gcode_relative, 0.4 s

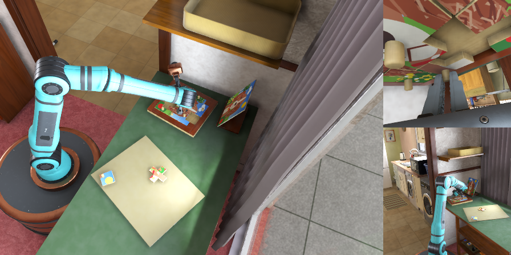R 642 371 43, -41 63 -65, -84 -54 0, 10. Camera 783 -594 1239, 0 54 -84, 99 13 8

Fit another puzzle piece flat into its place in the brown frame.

G91 G1 X0.0 Y0.3 Z-0.6 A0.0 B0.0 C-0.5 S26.1
